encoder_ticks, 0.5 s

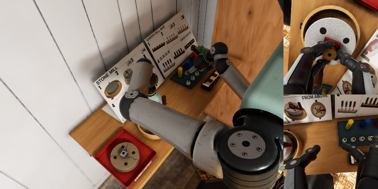R joints -4 -10 9 128 26 -84 52, 520 -296 223, 61 -2 -79, -2 -100 1, 48, tips 0 -34 145, 23 96 135, 0 32 147, -23 102 129. L joints 77 3 -99 61 -75 -6 -15, 562 -5 129, -1 -1 -100, 96 29 -1, 28, tips 0 21 145, 23 -2 146, 0 -25 147, -23 -6 146. Torso joints 904. Base. Camera 72 479 1038, 50 -44 -74, -75 -65 -13
1998,1937,2146,3506,2341,1089,2639,48,0,-34,145,23,96,135,0,32,147,-23,102,129,2923,2081,922,2747,1193,1976,1880,28,0,21,145,23,-2,146,0,-25,147,-23,-6,146,904,0,0,2048

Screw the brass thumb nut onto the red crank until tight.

1996,1937,2145,3509,2341,1089,2640,49,0,-34,145,23,100,131,0,32,146,-23,103,130,2997,2061,780,2784,1280,2087,1317,11,0,1,136,23,7,142,0,-11,143,-23,-1,143,904,0,0,2048
